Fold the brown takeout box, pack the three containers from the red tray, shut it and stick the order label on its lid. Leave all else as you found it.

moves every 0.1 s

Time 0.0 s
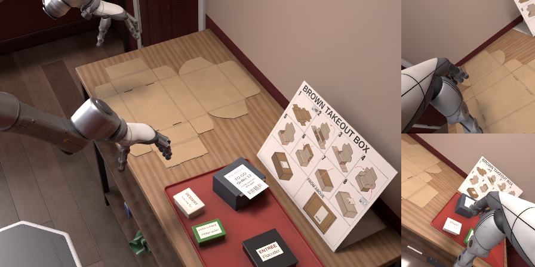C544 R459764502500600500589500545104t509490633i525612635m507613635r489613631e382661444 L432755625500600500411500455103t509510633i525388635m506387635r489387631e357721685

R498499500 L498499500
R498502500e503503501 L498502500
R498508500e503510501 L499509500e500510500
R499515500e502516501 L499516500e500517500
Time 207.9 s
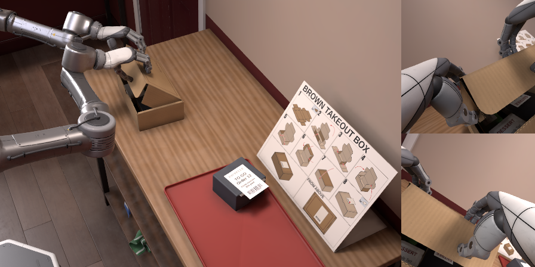C544 R446787622547586518580449531048t513518634i525581635m506582635r489583631e427759519 L439795656555578471417554490055t513485634i525413635m507414636r489419631e303763674

R497513497509500478500t500500501i500499500m500501500r500494500e496515500 L499498499t499502500i500497500m500496500r499491500
R497514497509500477500t500503500i500498500m500501500e495514502 L499497501t499506500i500494500m500493500r500489500
R496514498508499480500t500504500m500500499 L497495507503503501500t499507500i500492500m500492500r500491500
R496514497506499484500t500505500m500499500 L494492515507508503500t499507500i500493500m500493500r500493500
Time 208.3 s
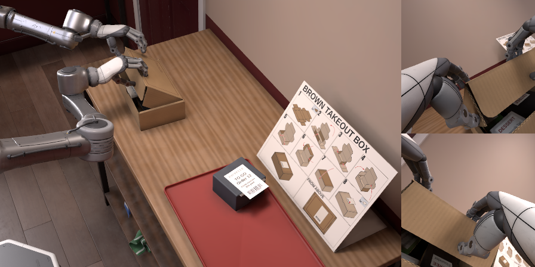C544 R445791622570566527562425524044t514520634i525580635m506581635r489579632e425765519 L438794658553580472416554494070t512492634i525406636m507406636r489406631e303759675

R496513497505500487500t500507499i500495499m500496500 L492489522510510504500t499505500
R494513496503500493500t500506499 L488485527511511504500t500502500
R492515495499500502500t500505499i500495499m500496499 L485483528512512505500e519428495
R490515495497500509500t500505500m500497500 L483480528513513506500e518441492
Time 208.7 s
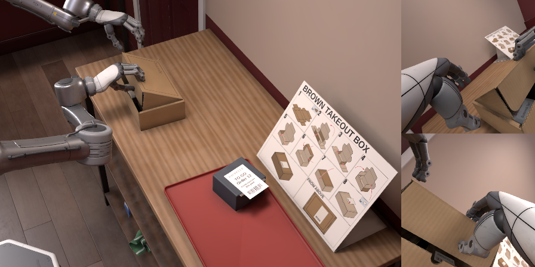C544 R442796621573562528558422523041t514522634i525578635m506579635r489579632e423769520 L433789670545586477414549516075t511495634i525403635m507403636r488403631e308729676

R489513497496500512500t500505500 L481480527515515507500e517455491
R489509499495500513500t500504500i500497500m500499500 L481479526515515507500
R490509500495499513500t500501499i500499500m500500499r500500499e499501502 L487486516510510506500
R490510499495499512500t500498500m500499499r500499500
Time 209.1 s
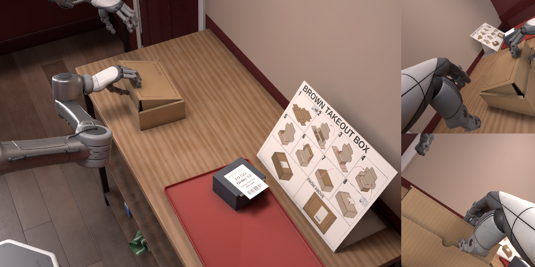C544 R438801621560576524571435527038t514525633i525579635m506579635r489578631e423771520 L427782679535592485415538537075t511495634i525403635m507403636r488403631e311714673

R492510497495500512500i500500499m500499500r500501500 L499500498
R494511497495500512500i500499500m500499500
R495511497495500512500t500499500m500499500
R496511497496500512500t500497500i500502500m500501499r500503500
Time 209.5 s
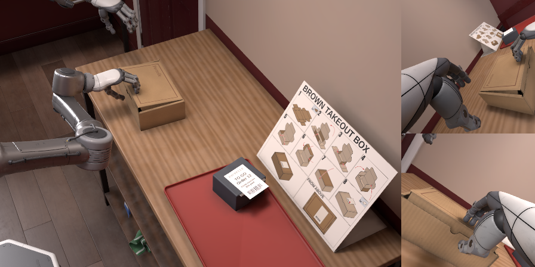C544 R435807620547587518581450531042t514523634i525579635m506581635r489579631e422773519 L427782679535593485415537537075t511495634i525403635m507403636r488403631e312714673

R497510497497500509500
R499507498497500506500e500499500
R499504498
R499495497500500501500m500497500
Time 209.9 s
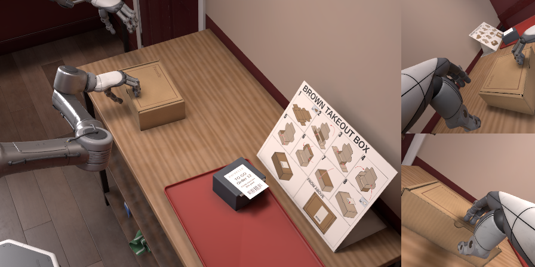C544 R434809619540590515584457533046t514520634i525581635m506583635r489581631e422773519 L427782679534593485415537537075t511495634i525403635m507403636r488403631e312714673

R497474491
R497451483m500499500r500501500e513478492
R500444471i500501500m500501500r500502500
R505451466t500499500
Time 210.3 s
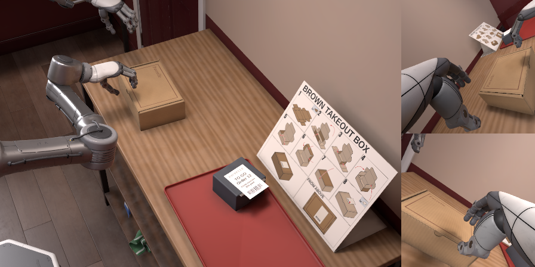C544 R433794613540590516584457533045t514520634i525581635m506581635r489582631e427767515 L427782679534593485415538537075t511495634i525403635m507403636r488403631e312714673

R505470476
hold
hold
hold
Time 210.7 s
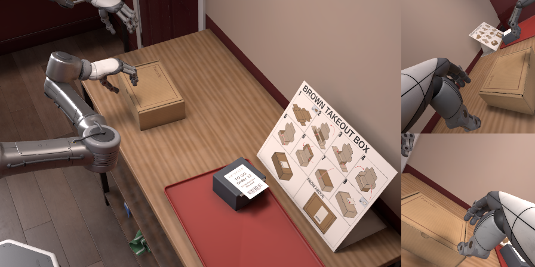C544 R435787608540590516584457533047t513519634i525582635m506582635r489583631e429764511 L427783679534593485415537537075t511495634i525403635m507403636r488403631e312714673

Ri500500501
hold
R500498496 L499497497
hold
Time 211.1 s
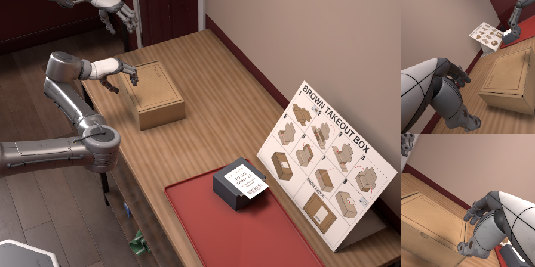C544 R435787607540590516584457533047t513519634i525582636m506582635r489583631e430764510 L427782679534593485415537537075t511495634i525403635m507403636r488403631e312714673

L499498498
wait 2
Rt500499501i500502500
Rt499493501i498509501m499490496r500494498
R499499498t497483501i495520501m499473478r499476486
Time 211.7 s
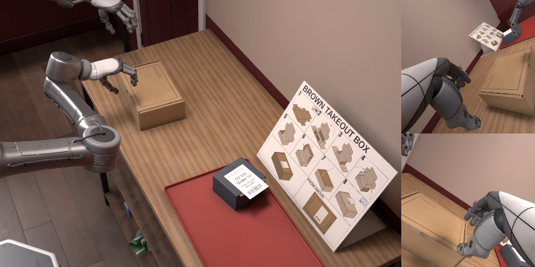C544 R435787607540590516584457533051t513515635i524588637m506575632r488579630e430764510 L427782679534593485415537537075t511495634i525403635m507403636r488403631e312714673

Rt496476499i494524499m500467457r500464465
Rt497478498i494520497m501479458r501469450
Rm501493471r502487459
Ri498504499r501497477
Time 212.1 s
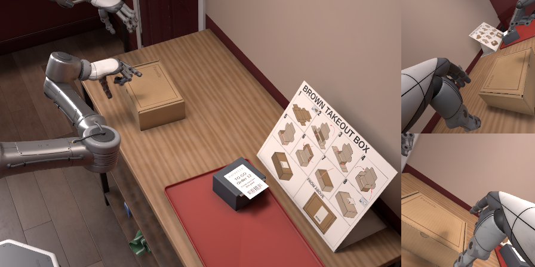C544 R435787607540590516584457533073t509490633i517612634m506548584r489544577e430764510 L427782679534593485415537537075t511495634i525403635m507403636r488403631e312714673

Rm500499494r500500491
hold
R510499488501504504500t501506501i499497501e504500491 Lt501495500i500503500m500503500r500503500
R528499469502511511500t501510501i499494501e509503474 Lt501492500i500507500m500507500r500507500
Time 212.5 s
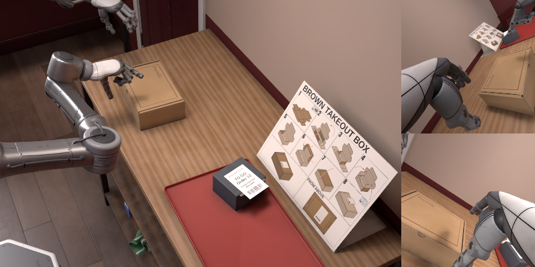C544 R437787604537592515587460529069t509493634i516610635m506547580r489543571e430764509 L427782679535593485415538537071t512492634i525405635m507405636r488405631e312714673

R542499454504516516500t502512501i500491501e511507462 Lt502490500i500510500m500510500r500510500
R547500448504518518500t502511500i500490500e510508458 Lt502489501i500511500m500511500r500511500
R547500447504518518500t502510500i500490500e508506460 Lt502489501i500511500m500511500r500511500
R547500449504518517500t502510500i500490500 Lt502491500i500511500m500511500r500511500
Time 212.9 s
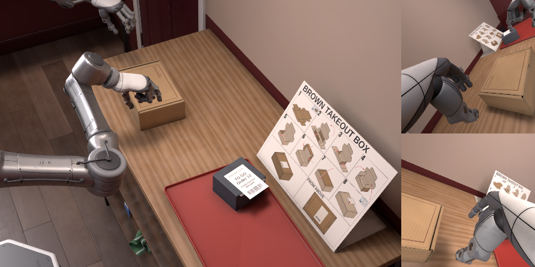C544 R456788583516598514599483504048t512508634i516597636m506547580r489543571e434767492 L427782678534593485415537537044t514479635i525419636m507419636r489419631e312714673

R547500449504518517500t502510500i500490500 Lt501491500i500511500m500511500r500511500
R546500449503518517500t502510500i500490500e503501468 Lt502491500i500510500m500511500r500511500
R547500448503518517500t502510500i500489500e504494468 Lt502490500i500510500m500511500r500511500
R547501447504518517500t501508500i500489500e507481467 Lt502490500i500506500m500506500r500505500
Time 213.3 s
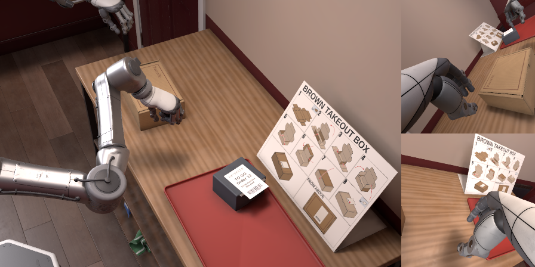C544 R472788565498598517598505482032t513518634i516585636m506547580r489543571e436767478 L427782679535593485415538537022t515470634i525430636m507431636r489431632e312714673

R546501447504518517500t501507500i500489500e505483470 Lt501496500i500506500m500506500r500505500
R547499447504518517500t501507500i500494500e503486478 Lt501496500i500505500r500503500
R546501448504518518500t501507500i500494500e501491486 Lt500498499i499503499m500502499r500503500
R546501448504518517500t500501500i500494499e503487493 Lt501492498i499504499m500503499
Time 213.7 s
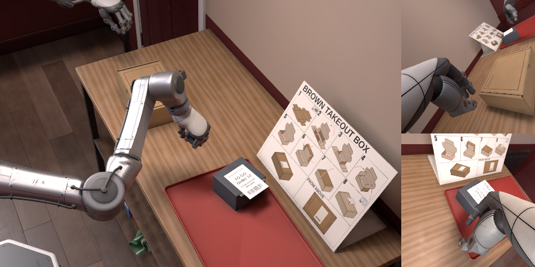C544 R490789545478594527586531459018t515527634i516575636m507546580r489543571e437761467 L427782679534593485415537537010t516463634i525437635m507437636r489436631e312714673

R546502447503518517500t500505499i501489498m500501498r500501498 Lt500498500i500501500m500501500
R546501446503518517500t500501500i500498500m500501500r500501500 Lt500497500i500502500m500501500
R540501453503516515500t500503500i500498500 Lt500494498i499504498m500502499
R531501463503512511500t500500501i499504501r500499501 Lt500502501i500499500m500499500
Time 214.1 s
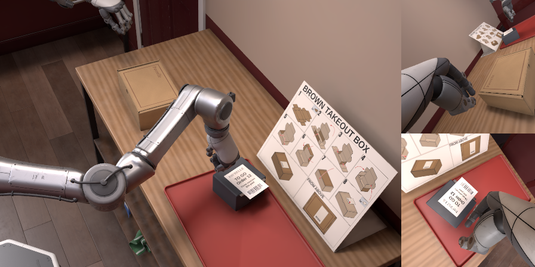C544 R510790522462583540560555442012t515530634i517569635m507547580r489544571e439754468 L427782678534593485415537537000t517457633i524441634m507439635r489436631e312714673

R519500477501508506500
R508499489t500499500
hold
hold
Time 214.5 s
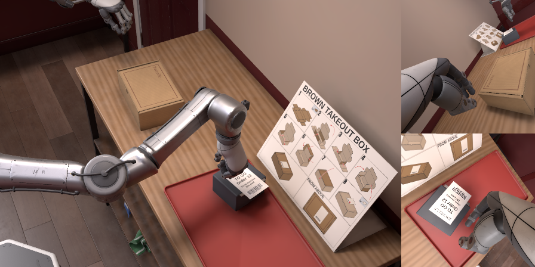C544 R514789518461582543555558439014t515530634i516572636m507548580r489543571e439750472 L427782679534593485415537537008t516462635i525438635m507437635r489436631e312714673

hold
R498500499500500500500
hold
L499499500
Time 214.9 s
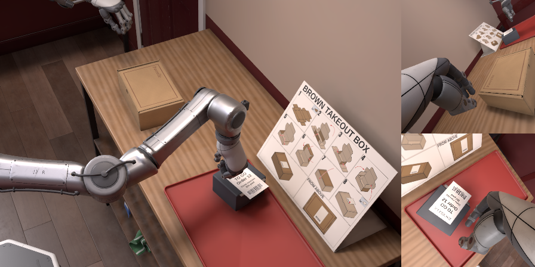C544 R514790518461582543555557439014t515529634i516572636m507548580r489543571e439750471 L427782678534593485415537537008t516462635i525438635m507437635r489436631e312714673

hold
hold
L499499499
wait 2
B506497498
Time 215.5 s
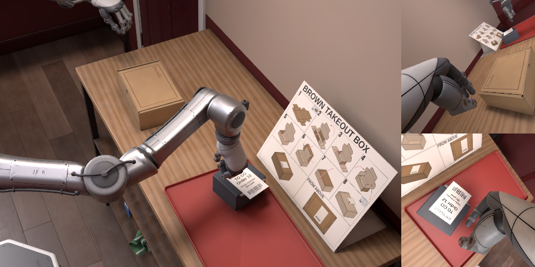C544 R514790518462582543555557439014t515529634i516572636m507548580r489543571e439750471 L427782679534593485415537537008t516462635i525438635m507437635r489436631e312714673

B517493495
B529488492
R504504499 B537485490
B541483489
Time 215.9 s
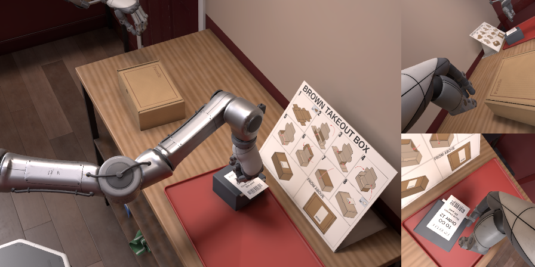C544 R527790514462582543554557438014t515529634i516572636m507548580r489543571e449750470 L444783676534593484416537539008t516462635i525438635m507437635r489437631e326714673

B540484489
B535486490
B525490493
B513494496
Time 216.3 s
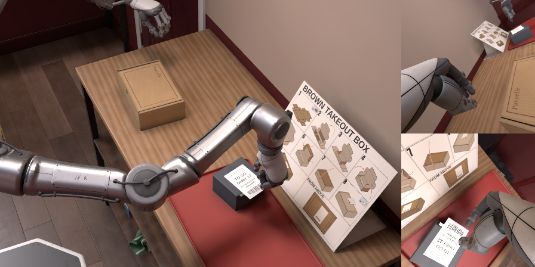C544 R540790509463582544552557437014t515529634i516572636m507548580r489543571e463750465 L461782673533593484417537541008t516462635i525438635m507437635r489437631e345714673

hold
hold
hold
L501501500
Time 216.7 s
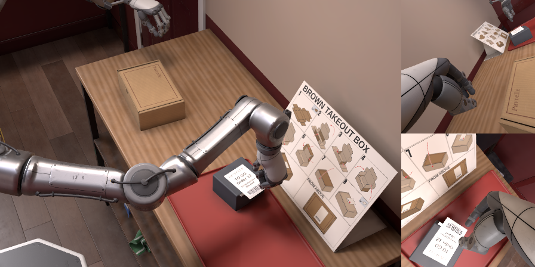C544 R540789508464582544552557437014t515529634i516572636m507548580r489543571e464750465 L461782673534593484417538541008t516462635i525438635m507437635r489437631e346714673

hold
hold
hold
hold
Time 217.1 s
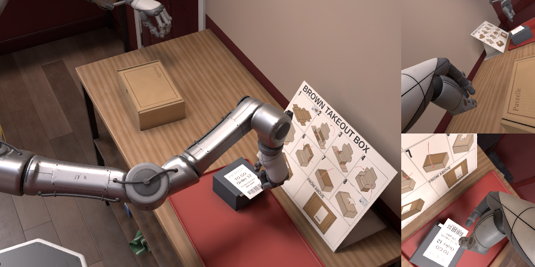C544 R541790508464582544552557437014t515529634i516572636m507548580r489543571e464750465 L462782673534593484417537542008t516462635i525438635m507437635r489437631e347714673

hold
hold
R499513500
R498527501
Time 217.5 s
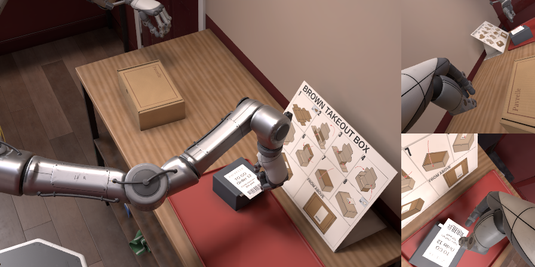C544 R541793509464582544552557437014t515529634i516572636m507548580r489543571e464751465 L462782673534593484417537542008t516462635i525438635m507437635r489437631e347714673

R497535500
R498532499
R498528499
R497523500
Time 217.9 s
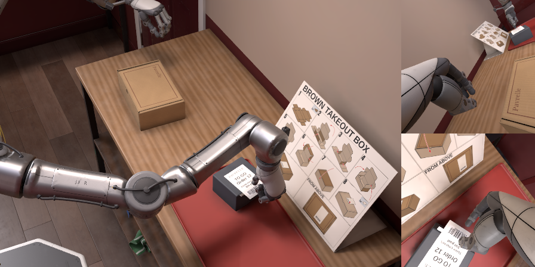C544 R540806509463582544552558437014t515529634i516572636m507548580r489543571e463758466 L462782673534593484417537542008t516462635i525438635m507437635r489437631e347714673

R495514503
R494507505
hold
hold
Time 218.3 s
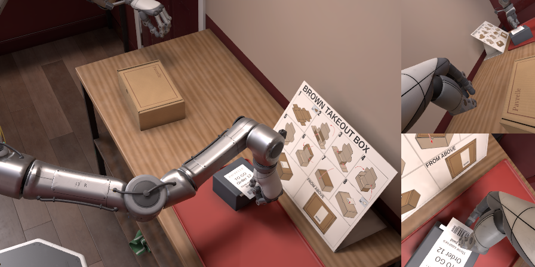C544 R539809511464582544552557437014t515529634i516572636m507548580r489543571e462761465 L462782673534593484417537542008t516462635i525438635m507437635r489437631e347714673

hold
R498499499t501504500i500496500
Rt501505500i500494500
Rt501505500i500494500
Rt501504500i501494500
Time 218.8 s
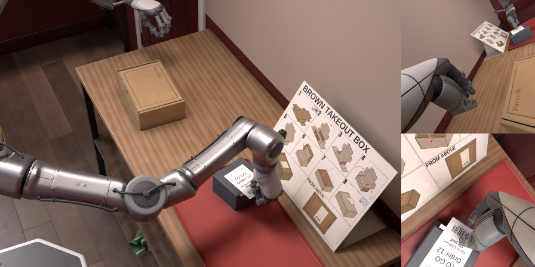C544 R539809511464582544552557437007t516534634i517566636m507547580r489543571e462761465 L462782673534593484417537542008t516462635i525438635m507437635r489437631e347714673

Rt501504500i501494500
Rt501504500i501494500
Rt501504500i501494500
Rt500499500i501493499
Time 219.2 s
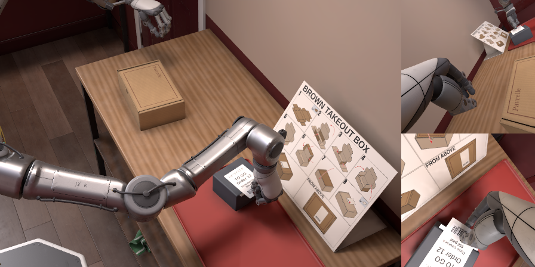C544 R539809510464582544552557437001t516537634i517562637m507547580r489543571e462761465 L462782673534593484417537542008t516462635i525438635m507437635r489437631e347714673

Rt500505498i501491497m500500499
Rt501512496i502486494m500500496r500500497
Rt502519494i503484493
Rt501514495i501491496m500500497r500500497
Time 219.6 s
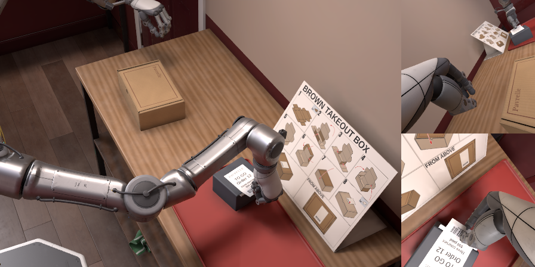C544 R539808510464582545552557437000t517538634i519555634m507548577r489543569e462761465 L462782673534593484417537542008t516462635i525438635m507437635r489437631e347714673

Rt501511497i500496499m500500497r500500497
Rt501511496i500496498m500500497r500500497
Rt501512496i501494498m500500497r500500497
Rt501513496i501491497m500500497r500501497
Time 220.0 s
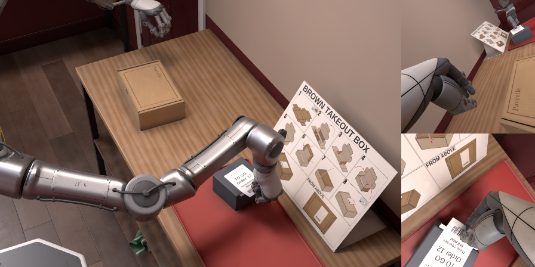C544 R539809511463582545552558437000t517539633i518556634m507548573r489543565e462761465 L462782673534593484417537542008t516462635i525438635m507437635r489437631e347714673

Rt501514495i502490496m500500497
Rt501515495i502489496m500500497r500501498
Rt501516494i502489495m500501497r500501498
R499499500t502517494r500501498
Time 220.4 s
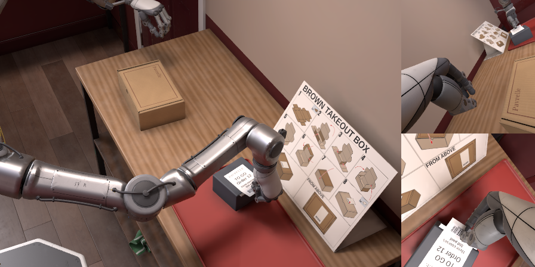C544 R539808511464582545552558437000t517539634i518555634m507548570r489544562e462761465 L462782673534593484417537542008t516462635i525438635m507437635r489437631e347714673

R498495501t502516494r500501498
R497489502t502516494m500500499r500501499
R497483502t501516494i501492497r500502499
R496476503t501514495i501491497
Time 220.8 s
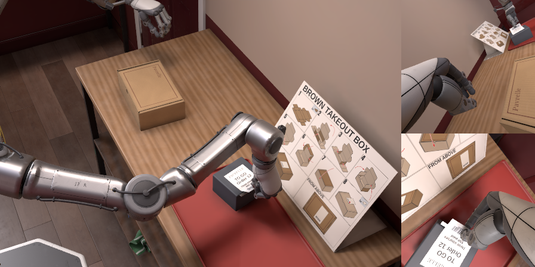C544 R538805511464582544552557437000t517542633i518554634m507549568r489546561e462760465 L462782673534593484417537542008t516462635i525438635m507437635r489437631e347714673

R495470505t501514495
R493467505t501513496i502489496
R493466505t501513495e504481504
R494468506500494501500t501513495i502488495
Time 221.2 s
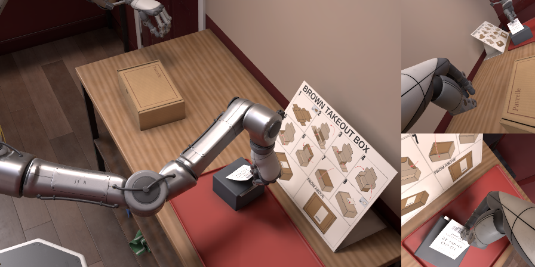C544 R536792514464582544552557437000t517543633i518555634m507549568r489547560e463755464 L462782673534593484417537541008t516462635i525438635m507437635r489437631e347714673

R495472507499482503500t501514495
R494477509499473504500t501514495
R494481510499470504500t501514495
R491485513500470504500t501514495
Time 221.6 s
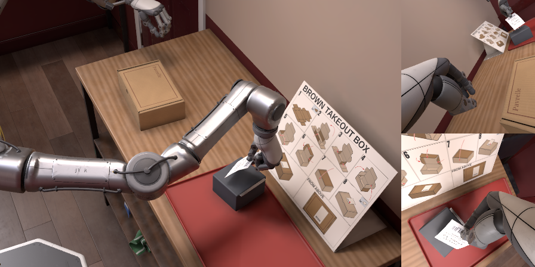C544 R534782517448580529567559455000t517543633i518555634m507549568r489547560e465745472 L462782673534593484417537541008t516462635i525438635m507437635r489437631e347714673

R488488516499470504500t501514495
R485492519499470503500t501514495
R482495521499470503500t501514495
R481498523500470504500t501514495
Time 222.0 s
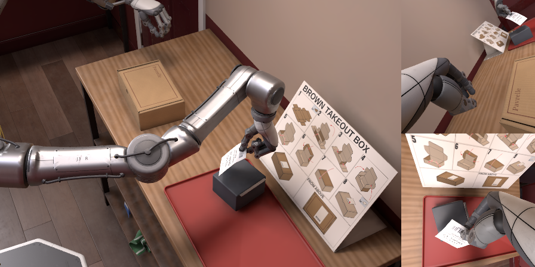C544 R528779524437578503577563486000t517543633i518555635m507549568r489547560e465741481 L462782673534593484417537541008t516462635i525438635m507437635r489437631e347714673

R481498523499470504500t500514495
R481499522499471504500t500514495
R481499522499471504500t500514494
R480499521500470504500t500514494
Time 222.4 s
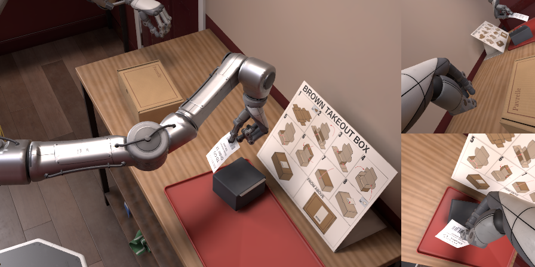C544 R522778533437574475572567517000t517543633i518555635m507549568r489547560e464740490 L462782673534593484417537541008t516462635i525438635m507437635r489437631e347714673

R479499521500470504500t500514494
R480499521500470504500t500514495e496492521
R480499521499471504500t500514495e496485518
R479498521499471504500t500514495e495484516
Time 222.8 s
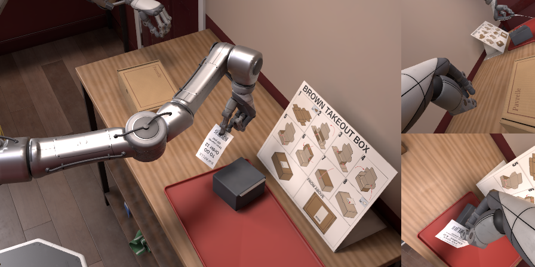C544 R514778541450570449555571544000t517543633i518555635m507549568r489547560e463737496 L462782673534593484417537542008t516462635i525438635m507437635r489437631e347714673

R479498520500471504500t500514494e495485516 Le505501499
R479499520500470504500t500514494e495489517
R479500520500471504500t500514494e494490516
R478499520499471503500t500514494e495492517
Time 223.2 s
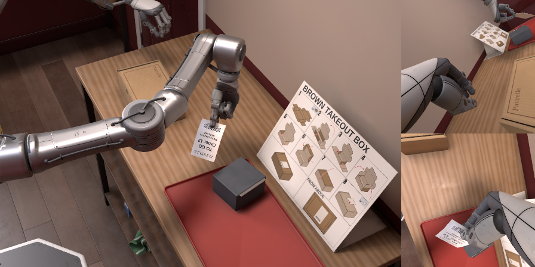C544 R508778549469567433531574560000t517543633i518555634m507549568r489547560e462732500 L462782673534593484417537542008t516462635i525438635m507437635r489437631e347713673

R479500518498471501500t500514495e495493512
R479500517498471499500t500514495e496490508
R480500516498470498500t500514495
R480500515498471498500t500514494
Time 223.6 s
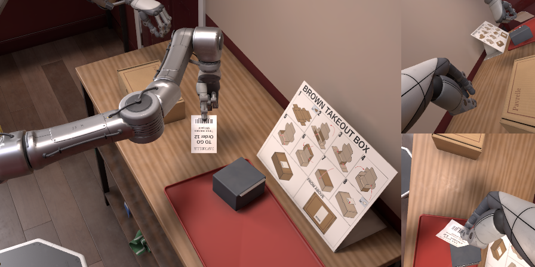C544 R501778557504564424501576564000t517543633i518555634m507549568r489547560e461728502 L462782673534593484417537542008t516462635i525438635m507437635r489437631e347714672

R480501515498471498500t500514494
R480501515498471497500t500514494
R480501514498470497500t500514494
R480501514497470497500t500514495
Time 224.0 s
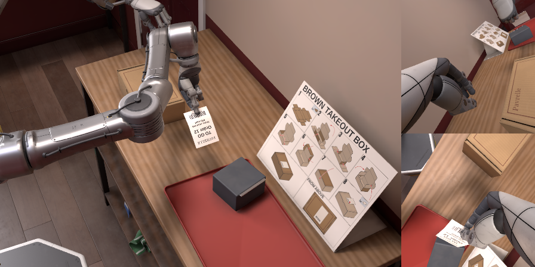C544 R495779564534561429481579559000t517543633i518555634m507549568r489547560e461728502 L462782673534593484417537542008t516462635i525438635m507437635r489437631e347714672

R481501513497471497500t500514495e498496503
R481501513498471498500t500514495e499496503
R482500513498470498500t500514494
R482501512498470498500t500514494
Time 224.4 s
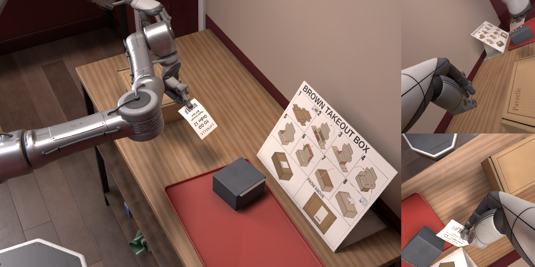C544 R488779572567556451460582540000t517543633i518555634m507549568r489547560e461726502 L462782673534593484417538542008t516462635i525438635m507437635r489437631e347713672

R483502512497471497500t500514494
R483501512497471497500t500514494
R483501512498471497500t500514495
R483501512498470497500t500514495
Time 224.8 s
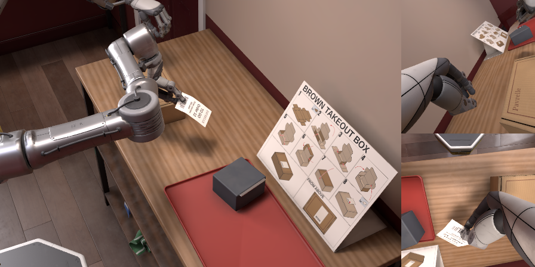C544 R482780579583552481451585518000t517543633i518555634m507549568r489547560e461726501 L462782673534593484417537541008t516462635i525438635m507437635r489437631e347714672

R484501511498470497500t500514495
R485500511497471497500t500514494
R485500511497471497500t500514494
R487500511498473498500t500514494
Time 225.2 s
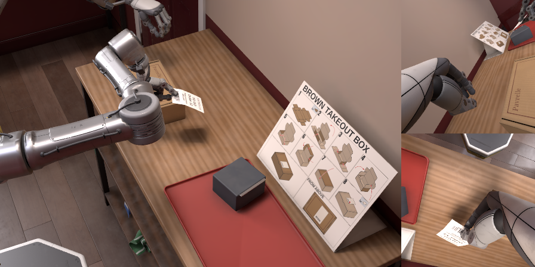C544 R476780585587548511452588497000t517543633i518555634m507549568r489547560e461726499 L462782673534593484417537542008t516462635i525438635m507437635r489437631e347714672

R490500508499479499500t500514494
R493500504499487499500t500514495
R497500501499494499500t500514495
Rt500514495
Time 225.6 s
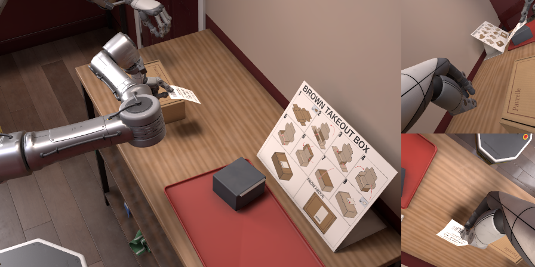C544 R473781589582547533456588482000t517543633i518555634m507549568r489547560e462726497 L462782673534593484417537542008t516462635i525438635m507437635r489437631e347714672

Rt500514494
Rt500514494
R499499498t500514494
Rt499514494 B500501500
Rt499514495 B499507500
Rt499514495 B497519500
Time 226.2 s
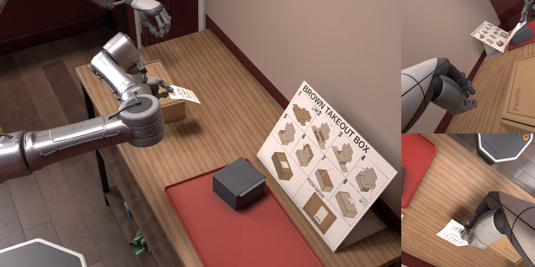C544 R473781589582547533457588482000t517543633i518555634m507549568r489547560e461726498 L462782673534593484417537542008t516462635i525438635m507437635r489437631e346714673

Rt499514495 B494533500
Rt499515494 B492546500
Rt499515494 B491554501
Rt499514494 B490557501
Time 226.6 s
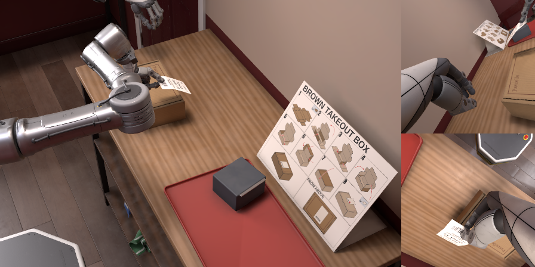C544 R463781604582547533457588482000t517543633i518555634m507549568r489547560e452726513 L452782688534593484417537541008t516462635i525438635m507437635r489437631e337714688

Rt499514494 B490555500
Rt499514494 B491550500
Rt499514494 B493541500
Rt499515495 B495530501
